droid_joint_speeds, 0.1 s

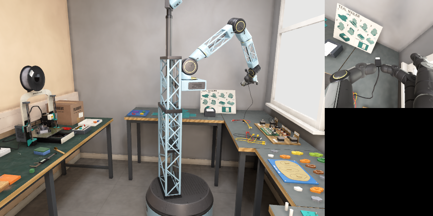R joints 7 45 19 104 -99 -38 109, 786 294 387, 26 78 -57, 95 -9 31, 9, tips 0 -18 158, 30 94 176, 0 14 162, -30 95 176. Torso joints 739. Base. Camera -506 -1774 635, 19 96 -21, 98 -19 0

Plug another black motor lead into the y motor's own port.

[0.26, 0.39, 0.11, -0.09, 0.31, -0.20, -1.47, 1.00, 0.000, 0.010, -0.020, 0.000, 0.000, 0.000, 0.000, -0.020, -0.030, 0.000, 0.000, 0.000, 0.000, 0.000, 0.000, 0.00]
